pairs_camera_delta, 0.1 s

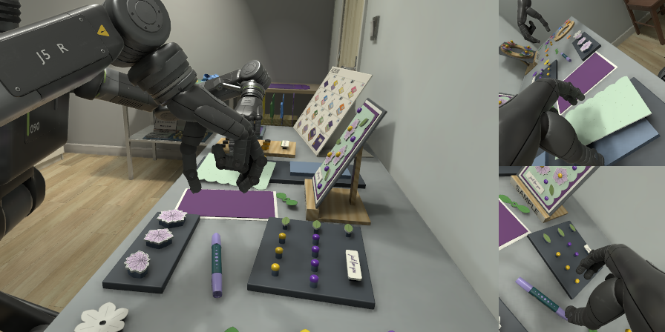R -41 22 497, -3 95 32, 97 -4 23, 50, tips 15 14 124, 24 79 125, 6 79 125, -10 40 66, -22 39 60. L -26 -47 936, -6 99 13, 16 -12 98, 85, tips 15 4 125, 24 -96 126, 6 -97 126, -9 -40 66, -21 -39 59. Base. Camera 325, 3 -95 -32

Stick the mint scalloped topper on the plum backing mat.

R: grip=+1 thumb thumb_x=+0 thumb_y=+0 thumb_z=+0 index index_x=+0 index_y=+0 index_z=+0 middle middle_x=+0 middle_y=+0 middle_z=+1 ring ring_x=+0 ring_y=+0 ring_z=+0 little little_x=+0 little_y=+0 little_z=+0 | L: position x=+0 y=+2 z=-12 rotation rx=+1.8 ry=+1.2 rz=-0.1 grip=+6 thumb thumb_x=+0 thumb_y=+3 thumb_z=+0 index index_x=+0 index_y=-4 index_z=+0 middle middle_x=+0 middle_y=-3 middle_z=+0 ring ring_x=+0 ring_y=+0 ring_z=+0 little little_x=-1 little_y=+0 little_z=+0 | base forward=+0 left=+0 turn_left=+0.0
